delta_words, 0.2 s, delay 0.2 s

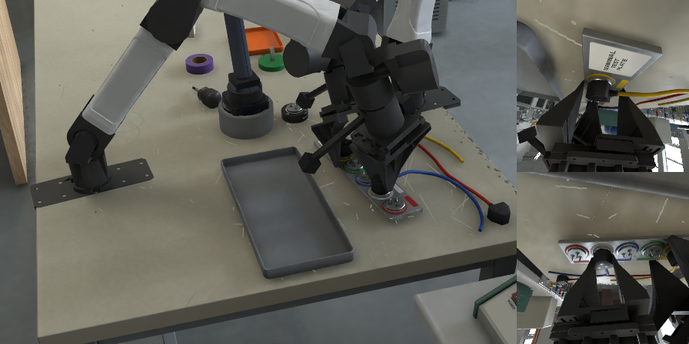R 160 711 975, 34 93 16, -55 6 83, 29. L 125 728 1073, 23 81 -53, 91 1 41, 59. Camera 747, -3 58 82, 100 4 0

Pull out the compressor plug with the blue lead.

R left 1 up 1 near 2 tipaway 8 tipright 2 close 10 L right 0 tipaway 0 close 10
